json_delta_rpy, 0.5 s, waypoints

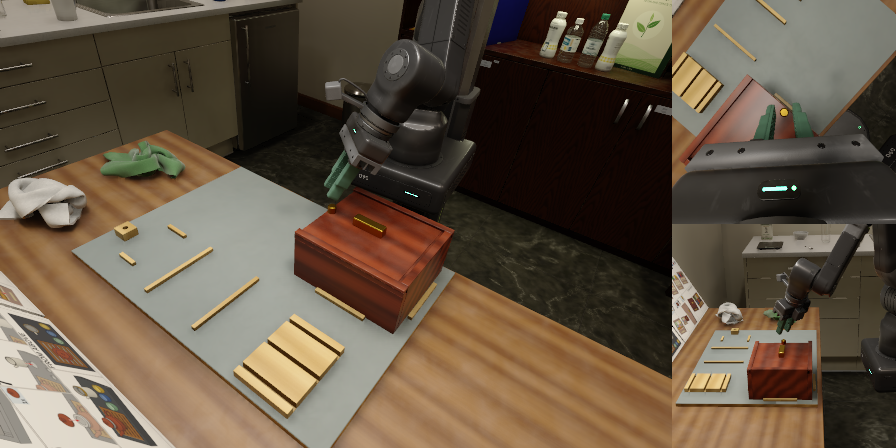R 448 -6 158, 29 -34 -89, -77 -64 -1, 24. Base. Camera 974 274 539, -70 -36 -61, -51 86 8

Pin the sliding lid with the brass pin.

{"arm": {"position": {"x": -19.2, "y": 0.3, "z": 82.4}, "rotation": {"roll": -0.2, "pitch": 0.0, "yaw": -0.1}}, "base": {"forward": -0.2, "left": -0.2, "turn_left": 0.0}}
